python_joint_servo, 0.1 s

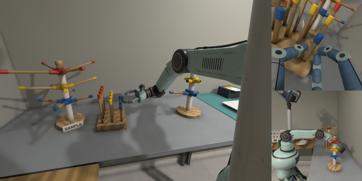R joints -4 78 51 81 88 -46, 583 290 93, -15 98 -13, 99 15 0, 16, tips 0 -28 147, 8 6 146, -8 5 147. Torso joints 285. Base. Camera -135 334 401, 93 -16 -33, -18 -98 -2
arm.servo_j([-0.066, 1.356, 0.887, 1.418, 1.533, -0.799])
arm.gripper.move(0.016)
arm.move_thumb(0.000, -0.028, 0.147)
arm.move_index(0.008, 0.006, 0.146)
arm.move_middle(-0.008, 0.005, 0.147)
torso.move(0.285)
base.move(0.000, 0.000, 0.000)

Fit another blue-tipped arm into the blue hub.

arm.servo_j([-0.088, 1.358, 0.892, 1.432, 1.515, -0.801])
arm.move_middle(-0.008, 0.005, 0.146)
